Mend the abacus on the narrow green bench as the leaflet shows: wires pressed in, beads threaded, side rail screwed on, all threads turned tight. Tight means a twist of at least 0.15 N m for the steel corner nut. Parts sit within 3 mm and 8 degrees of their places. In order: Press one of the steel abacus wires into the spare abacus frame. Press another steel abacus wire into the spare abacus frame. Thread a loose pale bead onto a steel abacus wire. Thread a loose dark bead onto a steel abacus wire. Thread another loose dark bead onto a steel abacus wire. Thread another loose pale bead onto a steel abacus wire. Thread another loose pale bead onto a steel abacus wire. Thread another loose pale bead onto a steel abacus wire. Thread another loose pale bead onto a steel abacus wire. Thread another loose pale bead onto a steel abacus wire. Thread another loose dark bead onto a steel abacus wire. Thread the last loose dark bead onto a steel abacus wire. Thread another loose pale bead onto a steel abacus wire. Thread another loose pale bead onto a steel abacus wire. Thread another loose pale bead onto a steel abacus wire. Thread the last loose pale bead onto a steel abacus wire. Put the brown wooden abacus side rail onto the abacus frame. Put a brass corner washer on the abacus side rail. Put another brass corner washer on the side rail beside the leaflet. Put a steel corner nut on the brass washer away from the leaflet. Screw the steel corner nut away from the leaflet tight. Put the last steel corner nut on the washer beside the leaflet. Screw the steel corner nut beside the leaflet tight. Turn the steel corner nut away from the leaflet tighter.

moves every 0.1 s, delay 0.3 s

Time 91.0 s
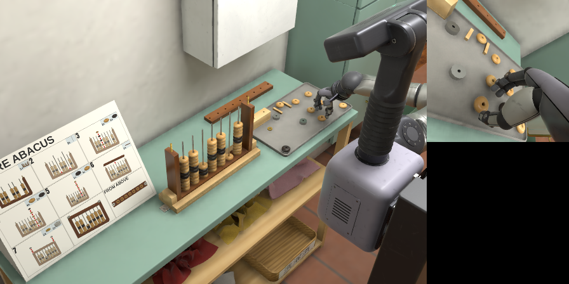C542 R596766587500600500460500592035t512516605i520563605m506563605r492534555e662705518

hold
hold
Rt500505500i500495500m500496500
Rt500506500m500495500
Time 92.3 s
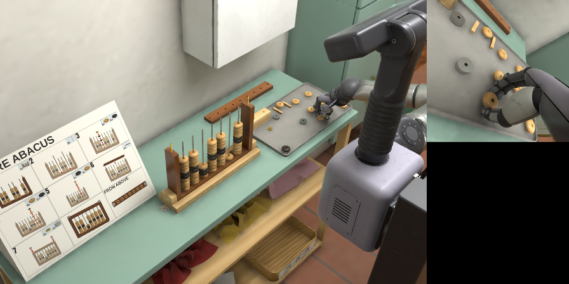C542 R596769587500600500460500591022t513522604i520557605m506557605r492534553e661704519

R488466490500498500500
R481467483500497500500
R471467474500496500500r499501499
R464466468500495500500
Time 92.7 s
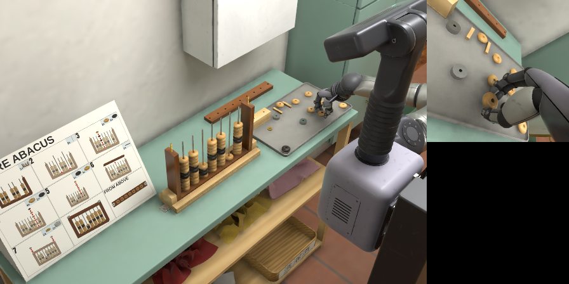C542 R595761586500600500460500591022t512522604i520557605m506557605r492534551e662705517

R460464464500494499500
R459464463500494499500
R458464463500494500500
R458465463500494500500
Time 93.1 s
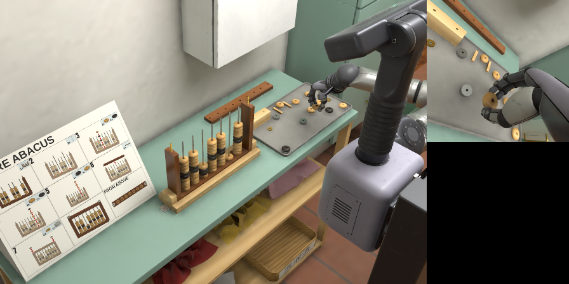C542 R585749577500600500455500589022t512522604i520557605m506557605r491535550e661703520

R458464463499494500500
R459464463499494500500
R459464463500494500500
R458464463500494500500
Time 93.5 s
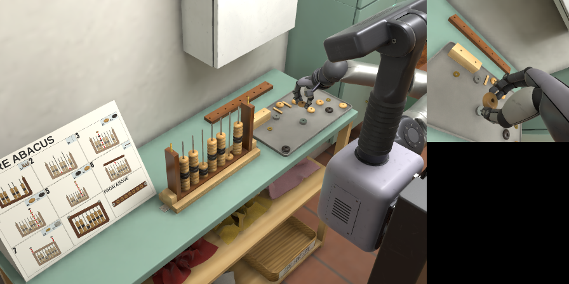C542 R570736564500600501448500586022t512522604i520557605m506557605r491535550e654694526

R458465463500494500500
R456466463499494500500
R453471465500494500500e455461507
R449476467500494500500e450464505
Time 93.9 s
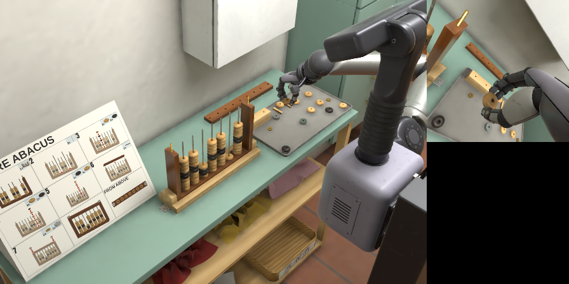C542 R555723551500600500442500582022t512522604i520557605m506557605r491535550e643679532

R444486472500494500500e445469503
R441494476500494501500t502505500e442476501
R445502482500494501500
R453506487500495501500
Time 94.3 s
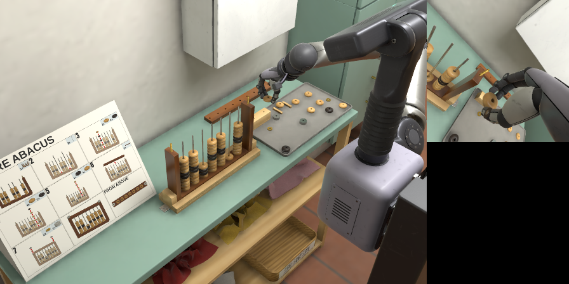C542 R538714539501600500436500577022t512522604i520557605m506557605r491535550e625666534

R466507493
R478505496500498501500
R489503497
hold
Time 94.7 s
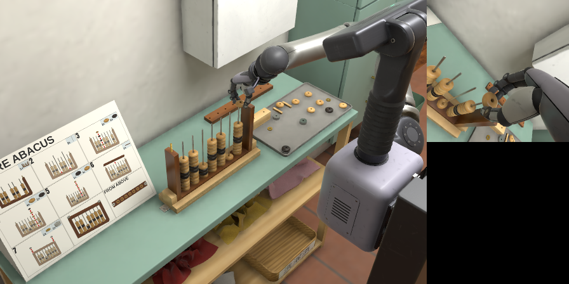C542 R519714534501600500431500573022t513522605i520557605m506556605r491535550e608661534

hold
Rt500505499i499496500
hold
hold
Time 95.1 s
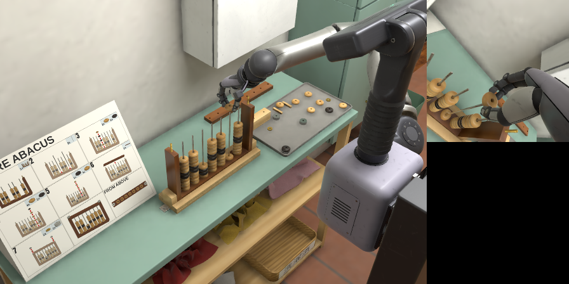C542 R515716533500600500431500572022t514522605i520557605m506556605r491535550e605661534

R501502499
R502505499t500504499i499497499
R501507499t500503499r500500501
R500507499t500502499i500498499m500499500
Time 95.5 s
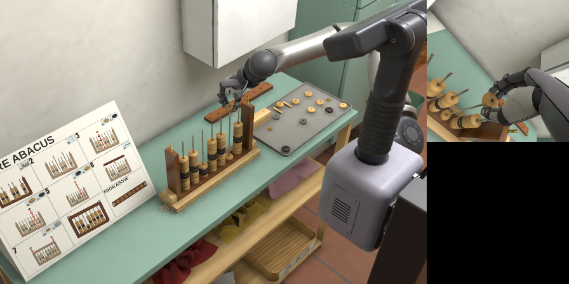C542 R515716533500600500431500572022t513522605i520557606m506557605r491535550e605661534

R500508499t500504499i500497499r500500502
R500508498t500505499r500500501
R500509499t500506499
R500509499i499496499m500498500r500500499
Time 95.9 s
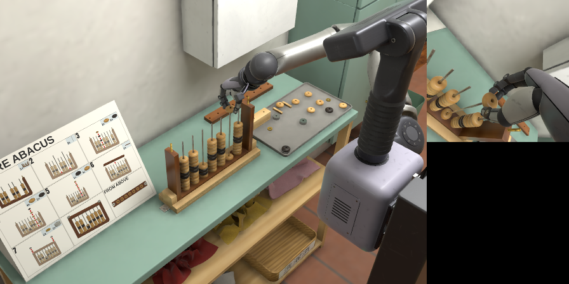C542 R516718533500600500431500572022t513522604i520556605m506556605r491535550e605662534

R500510499
R500510499t501504499i499497499
R499508499t500501500i500499500m500500499
Rt500499500i500501500m500501500r500500501
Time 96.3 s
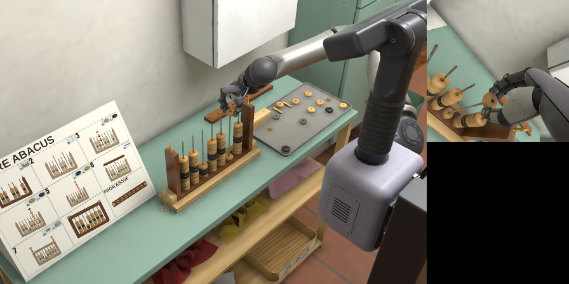C542 R516721533500600500431500572021t512522604i520556605m506557605r491535551e605663534

R500497498t500498500i500502500m500503500
R500489499t500497500i500504500m500504500
R501479500t500496500i500505500m500505500e506497499
R503473503t500495500i500505500m500505500r500499502
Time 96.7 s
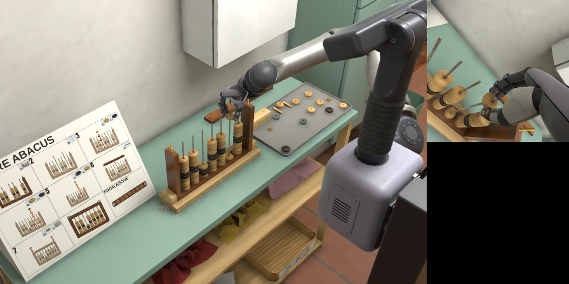C542 R516724533500600500431500572023t512521605i520557605m506557605r491535551e604663535

R510476509r500499503
R517482516r500499503
R527491526
R535497535r501500502
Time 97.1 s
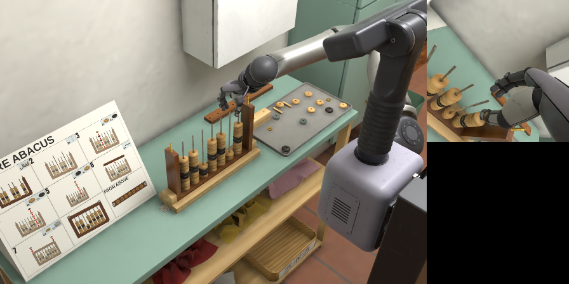C542 R516717534500600500431500572033t512517604i520563605m506563605r491534552e607662534

R540504542e545523505
R543510545
R542517547
R539522547
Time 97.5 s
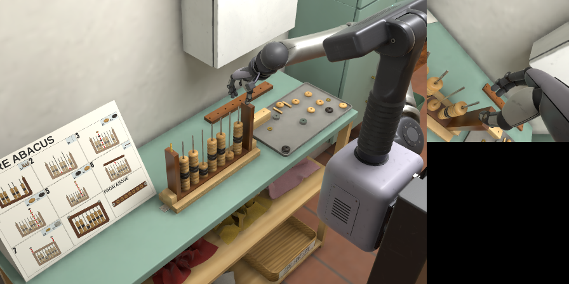C542 R526714544500600500431500572036t512515604i520563605m506564605r492534555e621666535

R536528546
R534533545
R533536545
R532537545
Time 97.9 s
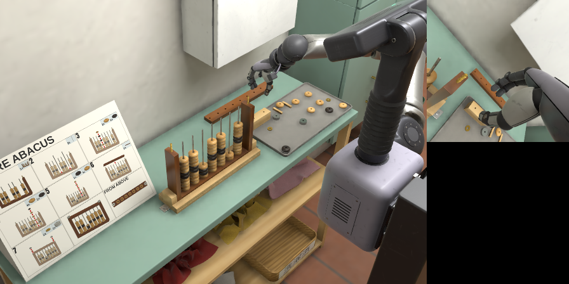C542 R541720561500600500430500572036t512515604i520564605m506564605r492534556e634676535

R531537545
R531537544
R531537544
R531537544e500514502
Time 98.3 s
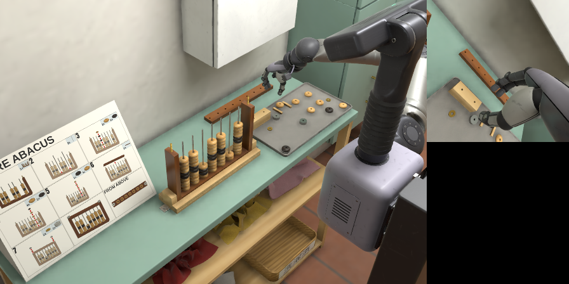C542 R553733577500600500430500572036t512515604i520564605m506564605r492534556e640683534

R531537544
R531536544
R528532540
R524528534
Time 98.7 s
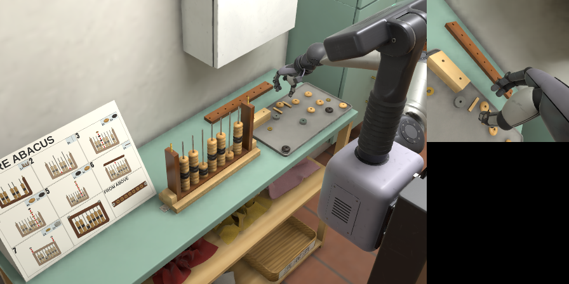C542 R565747593500600500430500572036t512515604i520564605m506564605r492534556e640688535

R517520524
R511513516
R506506508
hold
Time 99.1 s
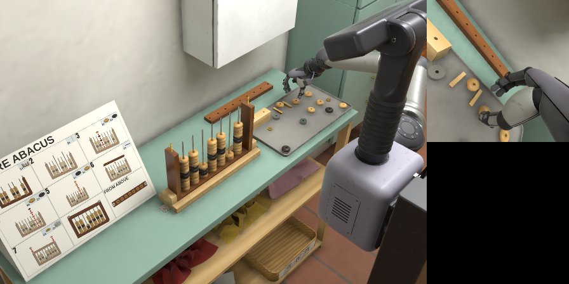C542 R575760608500600500431500572036t512515604i520564605m506564605r492534556e636691537

hold
hold
R499502499
R499506499
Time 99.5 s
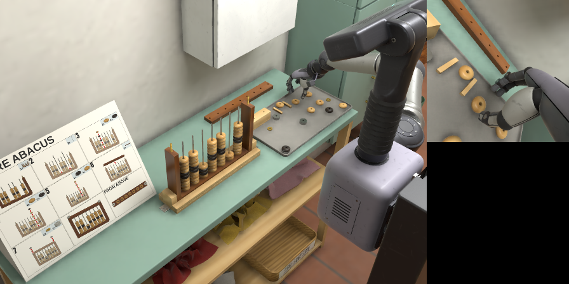C542 R577762610500600500431500572036t512515604i520564605m506564605r492534556e634692538

R498513499
R498517499
R498516498
R499512499
R500506499
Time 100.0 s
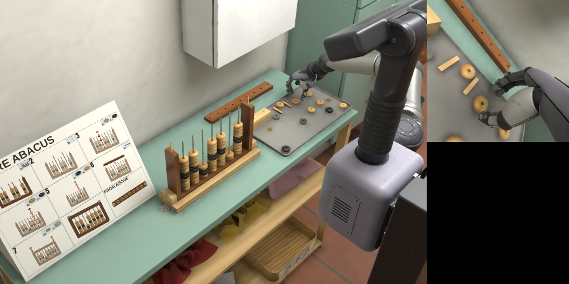C542 R577766610500600500431500572036t512515604i520564605m506564605r492534556e633693538

R500502499
hold
Rt501504500i500496500m500496500
Rt501505500i500495500m500495500
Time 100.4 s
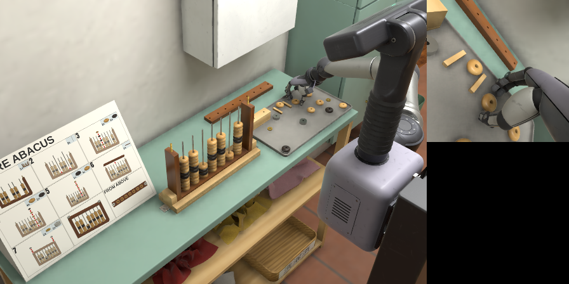C542 R576769611500600500431500572036t512515604i520564605m506564605r492534556e632694539

Ri500495500
Rt500505500i500495500m500495500
Rt500501500i500499500m499500500
Rt500505499i500497499m499497499r500500498
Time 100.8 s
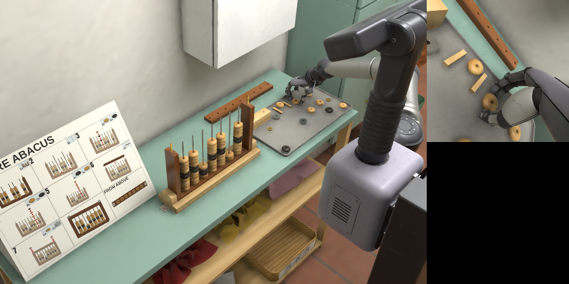C542 R576769610500600500431500572028t513519605i520559605m506559605r492534556e632694539

R500498499t500505499i500497499
R500494499r500500497
R500488498t500503499
R499478497r500500498
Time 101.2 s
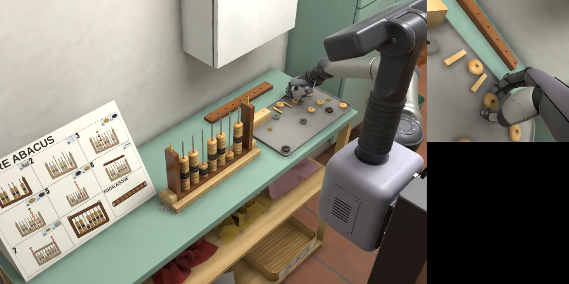C542 R576769610500600500431500572022t513522604i520556605m505557605r492534554e632694539

R496470495
R491466489r499501498
R486465481e513491495
R479464472
